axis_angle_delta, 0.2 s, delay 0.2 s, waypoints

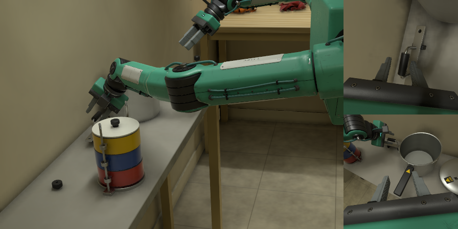R 527 -356 252, 69 33 -64, 42 -91 -1, 49. L 808 -173 79, 60 -25 -76, -77 8 -63, 41. Base. Camera 328 1273 704, 15 -91 -39, -99 -13 -7

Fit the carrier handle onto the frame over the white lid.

right position: 0.0 -0.1 0.0
left position: 0.2 -0.2 -1.0; rotation: -0.59 -0.39 -0.71 0.6
base: 0.0 0.0 0.0
